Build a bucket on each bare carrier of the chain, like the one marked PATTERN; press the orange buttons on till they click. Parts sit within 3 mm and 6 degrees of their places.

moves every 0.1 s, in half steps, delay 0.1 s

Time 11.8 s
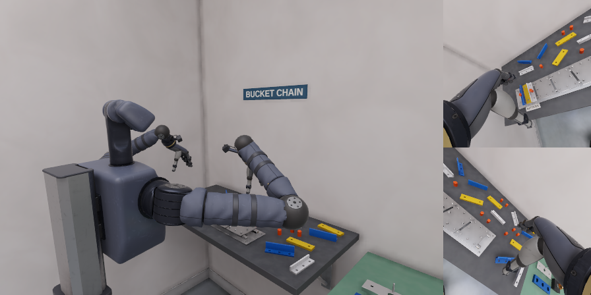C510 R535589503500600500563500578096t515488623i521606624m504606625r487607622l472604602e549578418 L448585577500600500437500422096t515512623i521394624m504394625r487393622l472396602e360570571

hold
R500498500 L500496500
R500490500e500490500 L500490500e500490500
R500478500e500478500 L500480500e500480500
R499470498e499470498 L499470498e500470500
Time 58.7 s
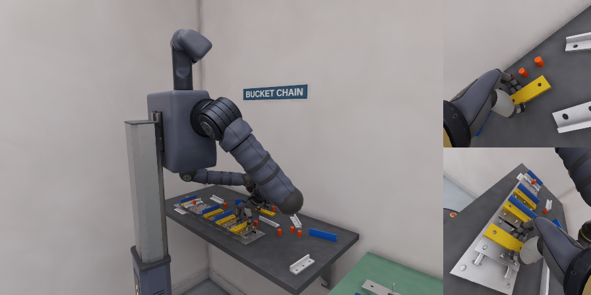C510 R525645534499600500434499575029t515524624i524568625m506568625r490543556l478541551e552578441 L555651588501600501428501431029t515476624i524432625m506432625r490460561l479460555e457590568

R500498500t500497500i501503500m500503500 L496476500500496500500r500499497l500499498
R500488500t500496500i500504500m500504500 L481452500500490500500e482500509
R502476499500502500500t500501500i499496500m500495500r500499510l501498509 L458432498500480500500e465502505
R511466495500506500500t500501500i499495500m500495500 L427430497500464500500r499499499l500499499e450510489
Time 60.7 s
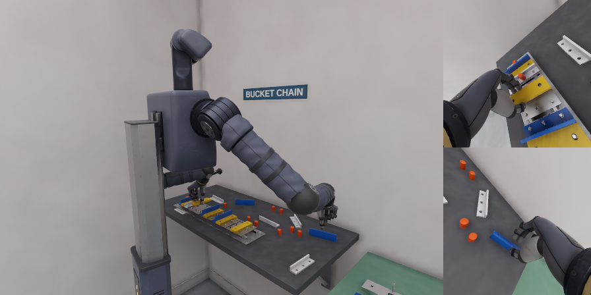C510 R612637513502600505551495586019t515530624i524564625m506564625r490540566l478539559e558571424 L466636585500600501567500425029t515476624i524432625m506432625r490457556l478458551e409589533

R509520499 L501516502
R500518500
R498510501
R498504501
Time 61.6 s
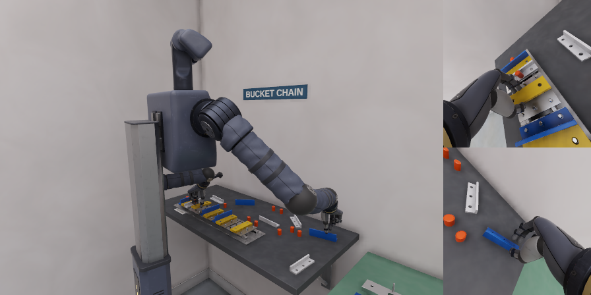C510 R615642512503600505556494583019t515530624i524564626m506564625r490540566l478539559e557572427 L466640585499600500567501426029t515476624i524432625m506432625r490457556l478458551e410590532

R498520501 L498504501
R500526500 L498504501501500497500
R500522500 L500508500
R498512501t500505500i500495500m500496500 L500512500
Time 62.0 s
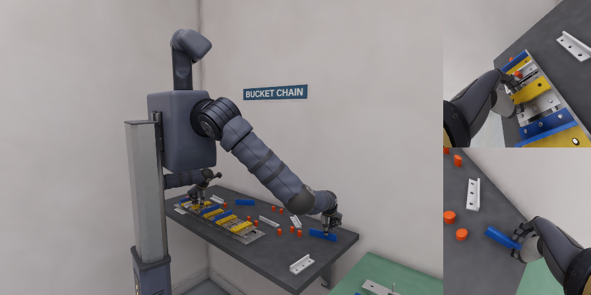C510 R615646512503600504556495583019t515530624i524564626m506564625r490540566l478539559e557573429 L466641585501600501567500425029t515476624i524432625m506432625r490457556l478458551e409589532

R500506500t500506500i500494500m500495500 L500512500
R500504500i500494500m500495500 L500512500
Rt500505500i500494500m500495500 L500510500e494498513
Rt500505500i500494500m500495500 L500506500e491498520
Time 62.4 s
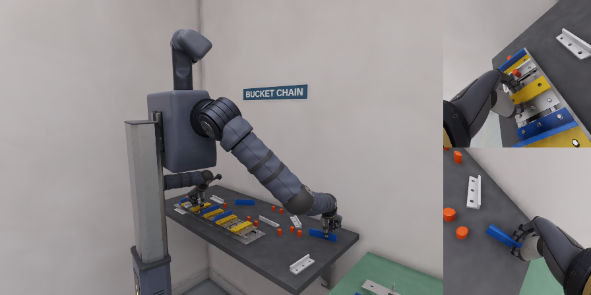C510 R615648512503600504556495583009t515535624i524558626m506559625r490540566l478539559e557574430 L466644585501600501567500425029t515476624i524432625m506432625r490457556l478458551e409589531

Rt500505500i500493500m500495500 L500502500e493498512
Rt500500499i500498499m500495500
Rt501506498i499495498m500498499r500500499
Rt502516494i497491496m500494496r500500497l501500498
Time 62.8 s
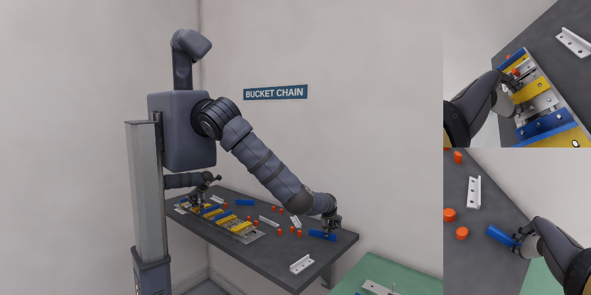C510 R615648512503600504556495583003t515536625i525554627m506555626r490540566l478539559e557573430 L466645585501600501567500425029t515476624i524432625m506432625r490457556l478458551e408589534

Rt503527489i497491495m499492494
Rt504528488m499491494r500500497l501500497
Rt505528489i498490495m499489495r500500497
Rt505525490i497487495r500500497l500500498
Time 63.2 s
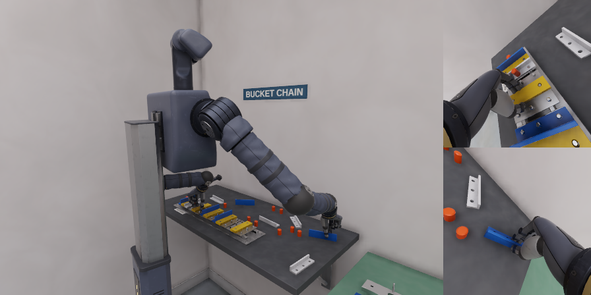C510 R615648512503600504556495583000t514538624i523553626m506555625r490540563l479540557e557573430 L466645585501600501567500425029t515476624i524432625m506432625r490457556l478458551e408589534

R500498500t504524490i497486494r500500497l500500498 Lt501482495i499509497m500509497
R498488501500498500500m499487494r500500497l500500498 L500502500t500494499i500503499m500503499
R494474502500496500500 Lt500501500i500499500m500499500
R478448507500490500500r500501497l500501498 Lt500502500i500498500m500498500
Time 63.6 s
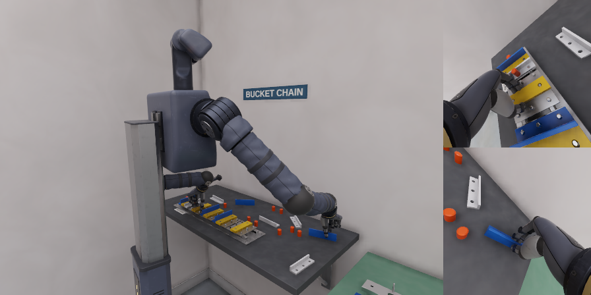C510 R615647512503600504555495583000t514539624i525553626m506555626r490540560l479540555e557573429 L466645585501600501567500425029t515476624i524432625m506432625r490457556l478458551e408589534

R454430513500482500500 L499498498t500503500i500496500m500497500
R420434520500468500500e509478459 L499490498t500503500i500496500m500496500
R394454527500456500500r499501499l500501498 L500478500500502500500t500495500i500504500m501504500r500503510l501503509
R378476532501452502500 L508468505500504500500i500504500
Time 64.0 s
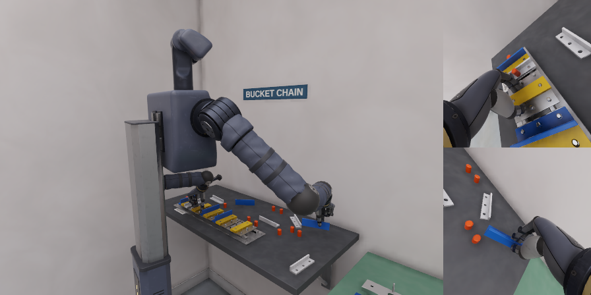C510 R604634515503600504542495591000t515539624i525553626m506555626r490541557l479541553e558570422 L466644585501600501567500425036t515479624i524428625m506429625r490457556l478458551e408589534

R372494534499448503500 L518464510500508500500
R372500537498446501500r500501499 L543476520501518502500t500496500i500504500m500504500
R372500537500446500500 L570492531501528502500t500496500i500504500
R372502537501448502500 L593500542501536502500t500499500i500501500m499500500e551516562
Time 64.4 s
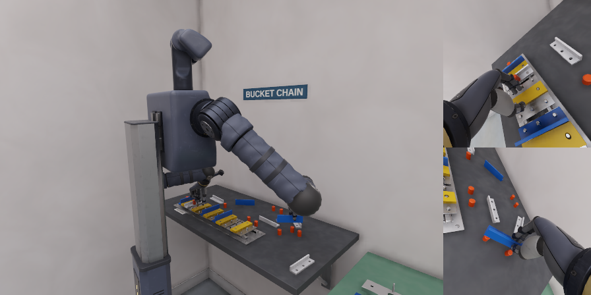C510 R577631522501600504505495600000t515539624i525553626m506555626r490542557l478541551e558570420 L471637587501600502561501420025t515474624i524433625m507434625r490460566l479461560e410590537

R372502537499448503500 L609500549503544501500t501492498i500503499m499505498r500500499l500500499e559514574
R372500537499448503500 L613500551503546501500t500499500i500501500m500501500r500500501l500500499e564510571
R372500534501448502500 L614500553501546502500t500493499i500504500m500504499r500500499e566504567
R378498532500450500500 L616498552503548501500t501487496i499507498m500506498r500500497l500500497e567498564
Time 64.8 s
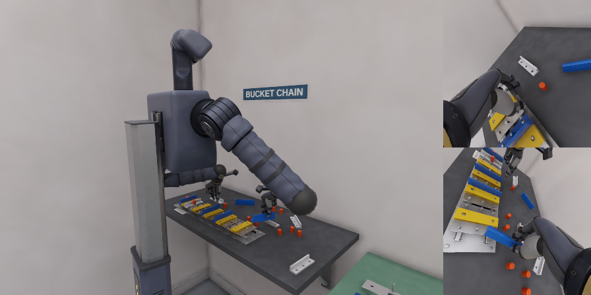C510 R548631530499600504465495594000t515539624i525553626m506555626r490542556l478541551e557573428 L494637598500600503533503406016t516468623i524436625m506438624r490460565l479461559e423593552

R391500529500456500500 L614498548503548501500t500502500i500499500m500499500r500499500l500500501e566492560
R420504523501466502500t505525490m499487493r500501500 L604498545503544501500t499506502i500497501r500500501e562490553
R448508514501478502500 L592500541502538499500m500495502l500500502e554488544
R474514507500490500500 L566504529501528497500e538490530
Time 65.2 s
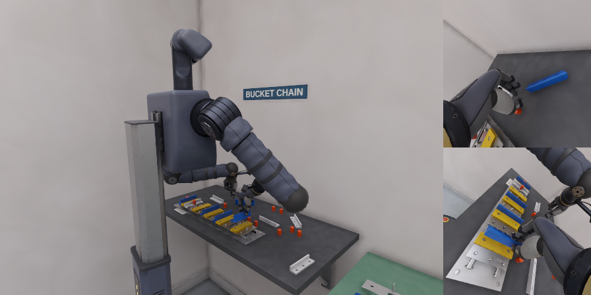C510 R525632536497600504437495577000t515539624i525553626m507555626r490542556l478541551e555576439 L518637609499600505499505400013t516466623i523438625m506438624r490460565l478461559e438592565

R493520500 L540508515501516497500t500501500e522494517
R499516498 L518516505502508499500
R499508498501500502500 L506520501
R500504500 L502516499
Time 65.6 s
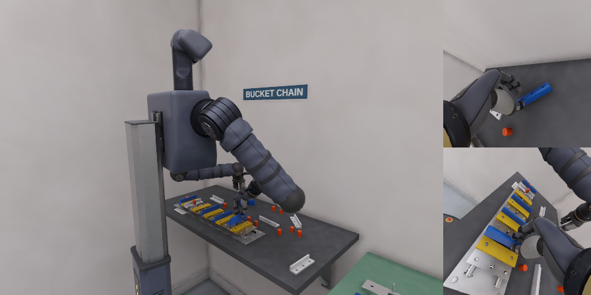C510 R522635537497600504433495574000t515539625i525553626m508555626r490543556l478541551e554577442 L528639614500600506484506401019t515470624i524436626m506436625r490460566l478461560e444590570

L499510498
hold
hold
L500500500
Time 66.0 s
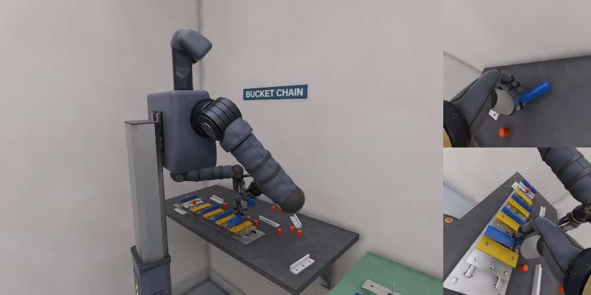C510 R522636537497600504433495574000t515539625i525553626m508555626r490543556l478541551e554577442 L529642613501600506484506401019t515470624i523436626m506436625r490460566l478461560e445591569

hold
hold
R501502502498504501500 L500504500
R501502502499506503500 L500510500497500499500
R502504503499508503500 L500518500
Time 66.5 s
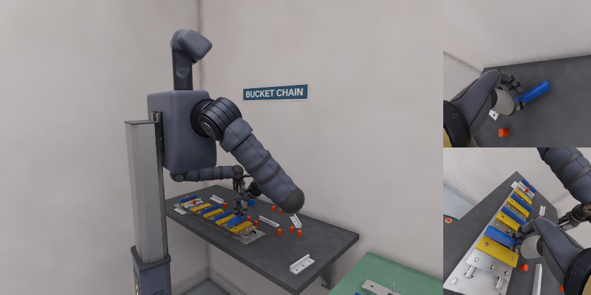C510 R522636537496600504435495575000t515539625i525553626m508555626r490543556l478541551e554578442 L529642614501600506484506401019t515470624i523436626m506436625r490460566l478461560e445591569

R504506502499508503500 L498524501
R501508502 L498522501
R500510500500502500500 L500514500
R500510500
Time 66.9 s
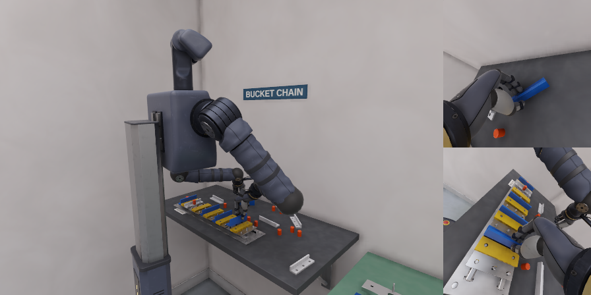C510 R522638538495600504438494578000t515539625i525553626m508555626r490543556l478541551e553578441 L528647614501600505484505401019t515470624i523436626m506436625r490460566l478461560e445591569

R500508500
Rt505525489 L500500500
hold
hold
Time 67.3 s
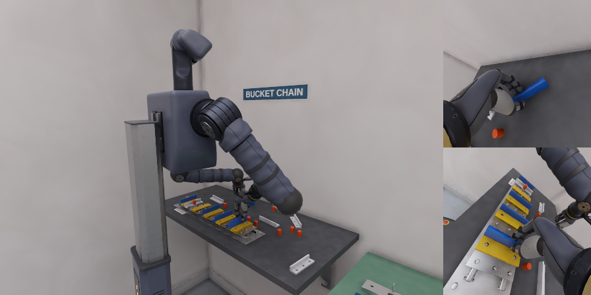C510 R522639538495600504438494578000t515538625i525553626m508554625r490543556l478541551e552579442 L529647614501600505484505401019t515470624i523436626m506436625r490460566l478461560e445591568

R500504500 L499502498t500496500i500505500m500504500
R500508500 L499502498501498502500t500495500i500506500m500505500
R500510500 Li500506500
R500508500 L500500500500500500500t500496500i500506500m500505500
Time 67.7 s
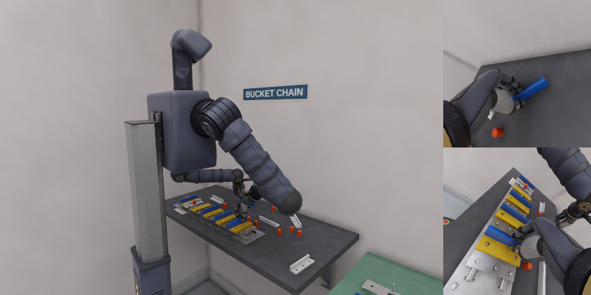C510 R522640538495600504438494578000t516538625i525553626m508554625r490543556l478541551e552579442 L528648613500600505485505401012t515467624i524441626m506440625r490460566l478461560e445591568

R500506500 Lt500496500i500506500m500505500
L498500501t500496500i500506500m500505500
Lt500495500i500505499m500505500
Lt500496499m500502499
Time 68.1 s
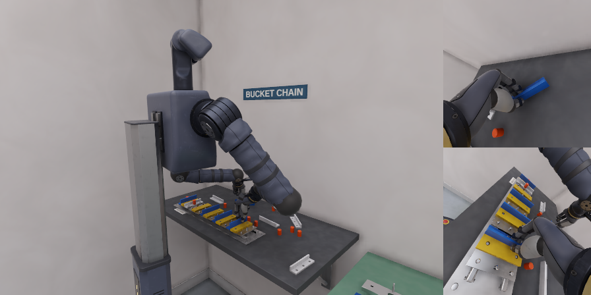C510 R522641538495600504438494578000t516539625i525553626m508554625r490543556l478541551e551579442 L528648614501600505485505401004t515464625i524446626m506445626r490460566l478461560e445591568

Lt501486495i498507497m500505497r500499498l501500498
Lt503478490i497511495m499509494r500500497
R500502500t504519492i496490496m498490495 L500498500t503475489i497512494m499511494l501499497
Rt501507498i499497499m499497499 L499488498i497513495r500500497
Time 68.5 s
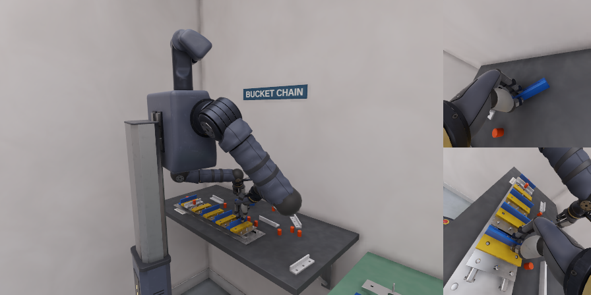C510 R522641538495600504438494578000t516539625i525553626m508554625r490543556l478541551e551579442 L528648614501600505485505401001t515462624i524447626m506446625r490459564l479461558e445591568

R500504500t500499500i500501500m500501500 L493474497500498500500m500511494r500500497l501500497
Rt500498500i501502500m501502500 L476448492500490500500l500500498
R500500500t500497500i500503500m501503500 L452428483500480500500r500500497l500500498
R500488500t500496500i500504500m500504500 L421436472500468500500l500500498e449504480
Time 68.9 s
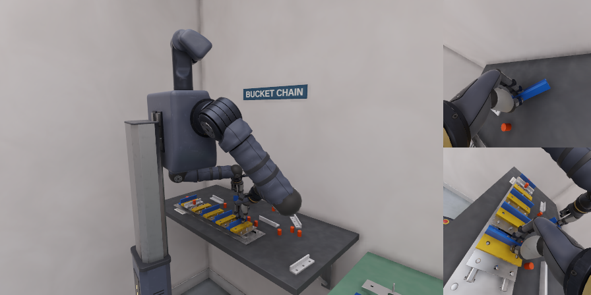C510 R522642538495600504438494578005t516536625i526555626m508556626r490543556l478541551e551579442 L525639612500600505490505401000t515462624i525448626m507446625r490460561l479460555e443591568

R502474499500502500500i500505500r500499502l500499501 L394456461500458500500e436506467
R513464501500512500500t500495500i499507500m499506500r500498504l501497503 L377476455500454500500t504476490r500499498l500499498e429506452
R528462503500524500500r500499503l501498505 L372492451500450500500e427504442
R554476506499546498500m499503500r500499506l500499503 L372500451501450502500
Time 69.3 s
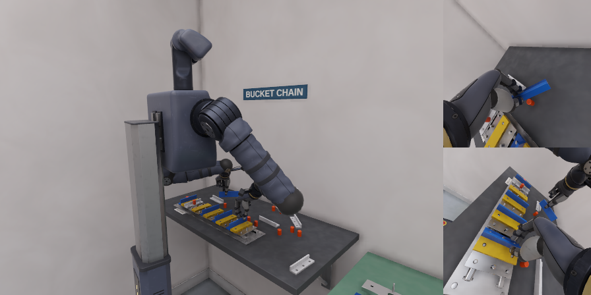C510 R524636538495600504443494582015t516532625i525561626m507562626r490541559l479539553e552578441 L501631603500600505521505402000t515462624i525448626m507446625r490459558l479460553e430592561

R575492509499568498500l500500502 L373502453499450503500r499499498l500499499
R590500511500582500500r500499505l500501503 L377502455498450501500
R600500515502590499500r500500502 L386502459500456500500
R603500517501592497500r500500502l501500503 L413504468501466502500r500498499l500500499
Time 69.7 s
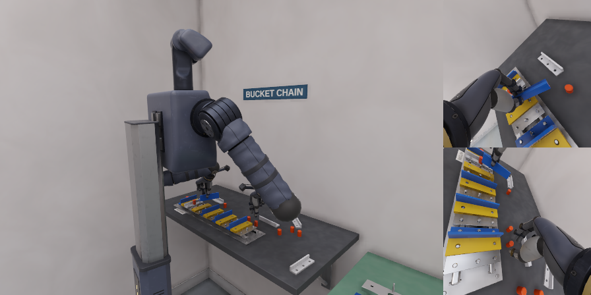C510 R539634540497600505484495599019t516530625i524564626m507563626r490541564l478539556e549581435 L477631594498600504551504414000t515462624i525448626m507446625r490458556l478459552e414591545

R605500516499594498500t499500500r500500501l500500502 L442508480499476503500
R605502516499596498500 L471516492
R605502516499594498500l500500501 L492522498501496502500
R605502516497594499500 L498518501
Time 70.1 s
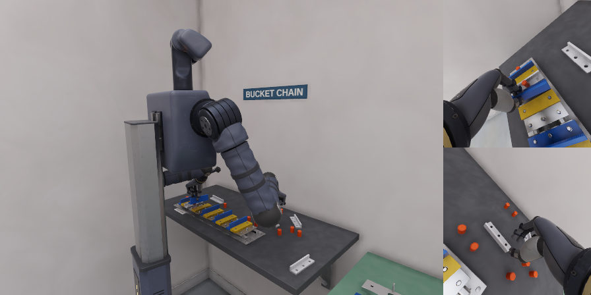C510 R565633544502600505560495580019t515530625i524564626m506563626r490540566l478540559e536589441 L463634589497600504566505425000t515462624i525448626m507446625r490457556l478459551e407589536

R605502516496594498500 L500510500
R596500517498588497500e495482608
R583502516499578498500e528462596
R564508511499560498500e541458571 L502500499
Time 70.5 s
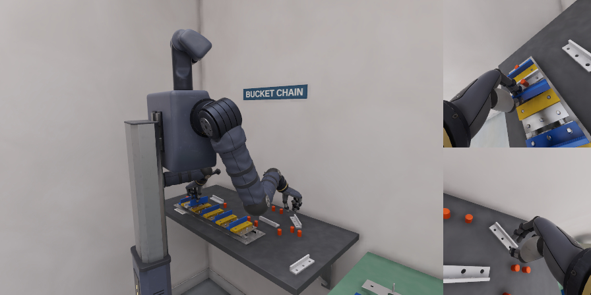C510 R584634547504600502595495532019t515530625i524564626m506563626r490540566l479539560e530589462 L463636589497600504567505426000t515462624i525448626m507446625r490457556l478459551e408589536

R542516506499538498500e536466548
R520528502499518498500e523478525
R507534500500506500500e518486510
R502528499e514492503 Lt505476489i496513494
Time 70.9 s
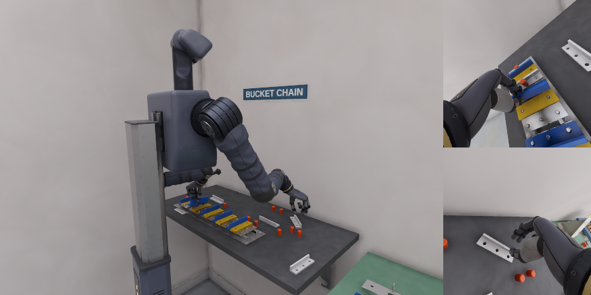C510 R595639548505600500600495500019t515530625i524564626m506563626r490540566l479539560e537581473 L463636589496600504567505426000t515462624i525448626m507446625r490457556l478459551e408589536

R499516498e510496501
R500506500500500500500
hold
hold
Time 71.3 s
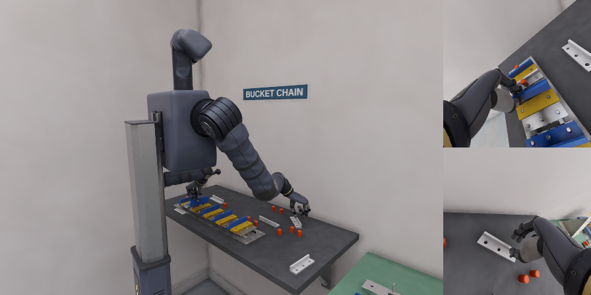C510 R595642548505600500600495500019t515530625i524564626m506563626r490540566l479539560e539580473 L463636589496600504567505426000t515462624i525448626m507446625r490457556l478459551e408589536

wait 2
R498506501 L499500498502496499500
R498512501e507496500 L497502499505492497500
R499524498e514492503 L496504498508492497500
R501532497e512490507 L498506497506492498500
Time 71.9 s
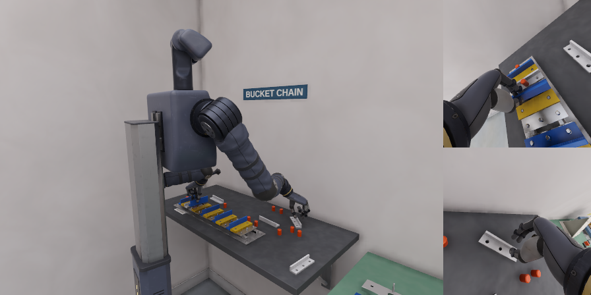C510 R594643549505600500600495500019t515530625i524564626m506563626r490540566l479539560e540580473 L463636589498600506569506428000t515462624i525448626m507446625r490457556l478459551e408589535

R500526500e507490507 L499508498
R500516500e506494506 L500510500502498499500
Re504496502 L500510500
R500500500 L500506500
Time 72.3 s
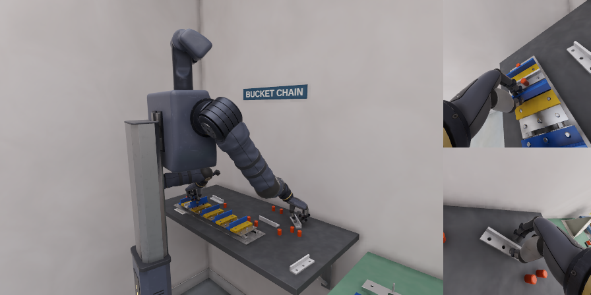C510 R595649548505600500600495500019t515530625i524564626m506563626r490540566l479539560e542578475 L463638589498600509572507431000t515462624i525448626m507446625r490457556l478459551e408589533

hold
hold
R500502500t500505500i499493500m500495500 L500506500t506476490i495513494
Rt500506500m500494500e507496500 L500510500
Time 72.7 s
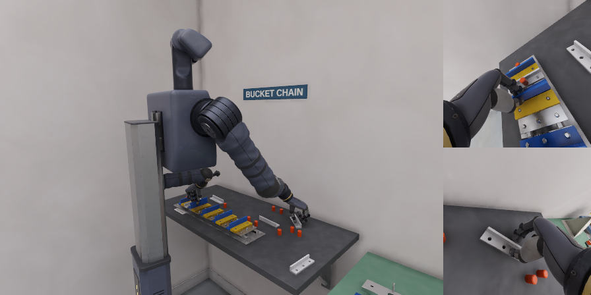C510 R595649548505600500600495500019t515530625i524564626m506563626r490540566l479539560e542577475 L463639589498600509572507431000t516462624i525448626m507446625r490457556l478459551e409589533

Rt500506500i500492499m500494500 L500510500
Rt500506500i500492499m500494500e509496499 L500508500
Rt500506500i500493500m500494500
R499500498t500502500i500499500m500494500 L499502498
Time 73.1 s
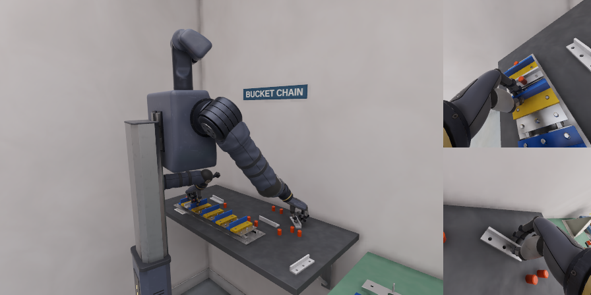C510 R595649548505600500600495500006t515536625i524556626m506557626r490540566l479539560e543577475 L463641589498600509572507431000t516462624i524448626m507446625r490457556l478459551e409589533

Rt501507497i499497498m500498498
Rt502516494i498493497m499494496r500500498l500500498
Rt503525489i497489495m499491494r500500497
Rt503525489i497487495m499489494l501500497
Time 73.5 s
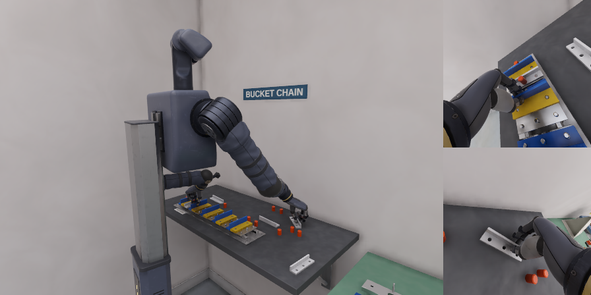C510 R594649548505600500600495500002t515537625i524554626m507555625r490540566l479539559e543577474 L463641589498600509572507431000t516462624i524448626m507446625r490457556l478459551e409589533

R500498500r500500497 Lt504481493i497510496m499508496
R498488501t503524490m498488494r500500497l501501498 L499502498t501494498i499503499m499503499
R494472502500496500500l501500498 Lt500501500i500499500m500499500
R473446506500482500500r500500497l500500498 L499502498t500502500i500498500m500498500
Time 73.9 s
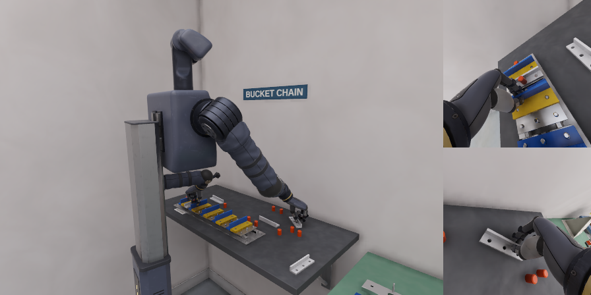C510 R594648548505600500600495500000t515539624i525553626m507554625r490540562l479540556e544577474 L463641589498600509572507431001t516463624i524447626m507446625r490457556l478459551e409589533

R447424510500466500500e520510442 L499500498t500503500i500497500m500497500
R413430515500444500500r500501497l500500498e520510435 L499488498t500504500i500496500m500496500
R386448523500424500500e517508437 L500476500500502500500i500493500m500496500r500502502l500501502
R370474526498414501500r500501498l500501498e513504449 L503466508500508500500t500504500i500492500m500494500r500501504l500501503
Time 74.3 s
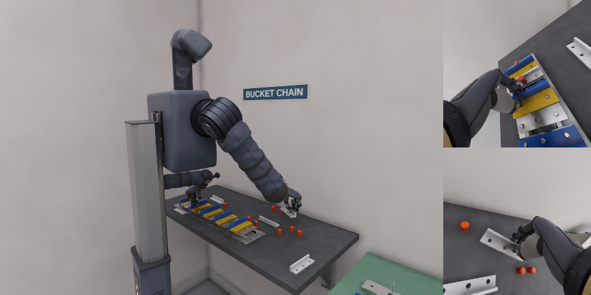C510 R583635551505600501597495526000t514538624i525553626m505554625r490540559l479540554e547579463 L462640589498600509572507431008t516466624i524444626m507443625r490457556l478459551e409589533

R365492529498410501500e512498464 L509462518500516500500r500502507l501502506
R363500530501410502500i496487494m501489494r499501498e515494479 L519474538500534500500m499497500l501500504
R365500529501410502500e520486494 L530490554498556501500r500501503l501500502
R365502529499408503500r499501499l500501499e523480514 L538498571498574501500r500500502l500500502
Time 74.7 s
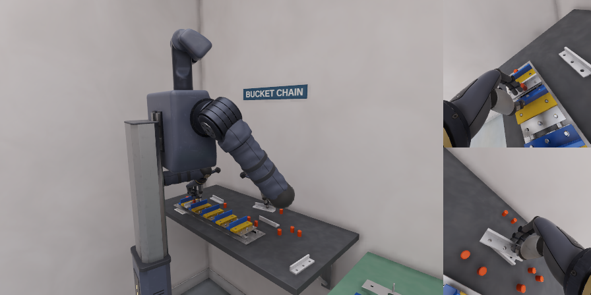C510 R558631556504600503567495574000t514538624i525553626m505554625r491541557l479541552e550579455 L464634592499600509565507424018t516470624i524437626m507437625r490459561l478460555e406588538

R365502529499408503500e524472534 L545500583498584501500t499500500r500500502
R363500530501410502500e523464554 L549500588498590504500i500501499
R366498531501410502500e517456575 L549500588499592503500r500500502l500500502
R372500530499412503500 L549500588498592501500
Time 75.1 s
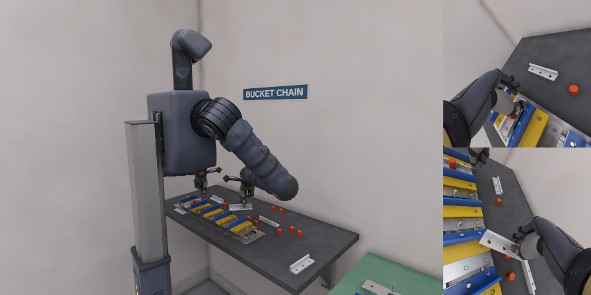C510 R524631562501600504496496600000t514538624i524553625m508554625r490542556l478542551e555573462 L474634610501600506504506400018t515470624i524436626m506437625r490459564l478460558e396578561

R381500529501420502500 L550500586498590501500l501500501
R410502522501438502500 L547498581498584501500r500501501
R439508515501458502500e475490549 L541498571500576500500
R469518508501478502500e470516519 L529506553500556500500
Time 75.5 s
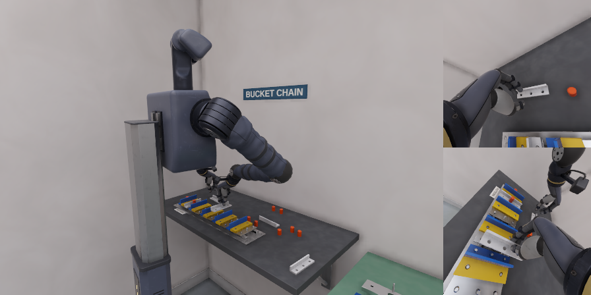C510 R498632567498600504441496581000t514538624i524553625m508554625r490542556l478542551e554564480 L485634628502600503440504420018t515470624i524437625m506437625r490459566l479460559e395559589

R489526502e470530498 L517516534500534500500
R500522500e477528491 L510526515501516497500
R499514498500500500500e484520494 L503534505
Re493510497 L500530500
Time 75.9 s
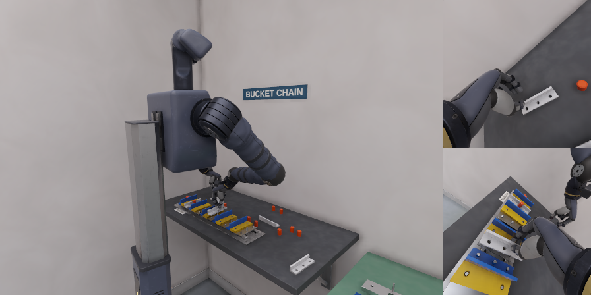C510 R494636569497600504434495575000t514538624i524553625m508554625r490542556l478542551e548569482 L489638637503600503419504441018t515470624i524437625m506437625r490460566l479460559e402550600

L500516500
L500506500
hold
hold
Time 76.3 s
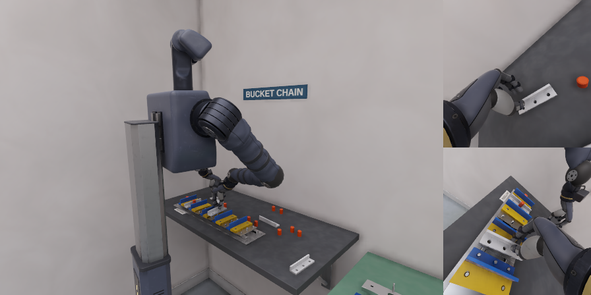C510 R494637569497600503434495575000t514538624i524553625m508554625r490542556l478542551e547570481 L489642637504600503419505441018t515470624i524437625m506437625r490460566l479460559e403554599

R500500500500504500500t505524490i497488495r500501500 L499504498
R500502500501510502500e490516485 L500512500
R499504498501512502500 L500524500501500502500
R501506497501512502500e485522481 L500530500
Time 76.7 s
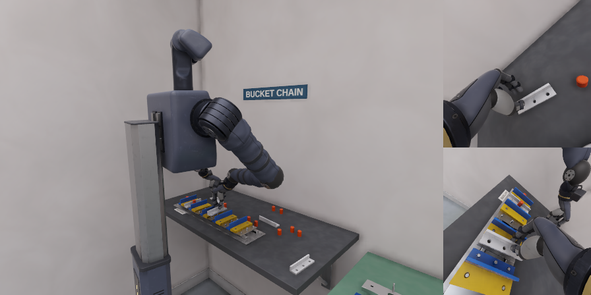C510 R494637569496600504436495577000t515538624i524553625m508554625r490543556l478542551e546572480 L489643637504600503419505441018t515470624i524437625m506437625r490460566l479460559e403555598

R503510498 L500526500
R501514497 L500514500
R500510500 L500506500
R498506501 L500502500
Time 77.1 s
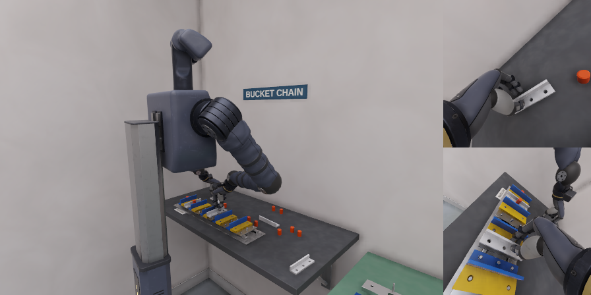C510 R494640568496600505441494580000t515538624i525553625m508554625r490543556l478542551e544575477 L489648637503600503419505441018t515470624i524437625m506437625r490460566l479460559e405558597

hold
hold
hold
R500500500500498500500 L500502500t500496500i500503500m500504500
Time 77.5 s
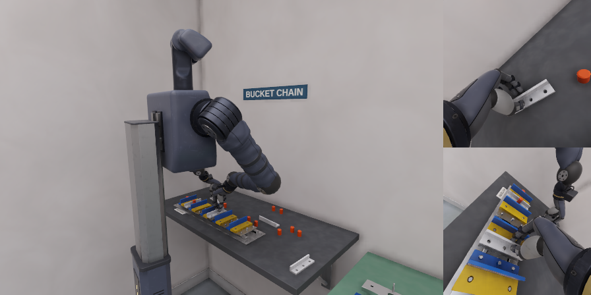C510 R494640568496600505440494580000t515538624i525553625m508554625r490543556l478542551e543575478 L489649637503600503419505441018t515470624i524437625m506437625r490460566l479460559e405559597

R500502500 L500502500499500498500
R500504500500498500500 Lt500496500i500504500m500504500
R499506498 Lt500496500i499504500m500505500
R499508498 Lt500496500
